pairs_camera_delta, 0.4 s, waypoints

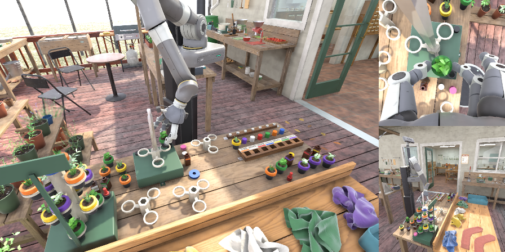R -121 56 967, -41 85 34, -39 -50 77, 45, tips 0 -36 176, 30 95 176, 0 33 178, -30 100 175. Base. Camera 1520, -2 -83 -55

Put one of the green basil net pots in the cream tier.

position x=+1 y=+28 z=+17 rotation rx=+0.0 ry=-0.1 rz=+0.0 grip=-15 thumb thumb_x=+0 thumb_y=+10 thumb_z=-2 middle middle_x=+0 middle_y=-14 middle_z=-3 ring ring_x=+0 ring_y=+0 ring_z=+0 | base forward=+0 left=+0 turn_left=+0.0
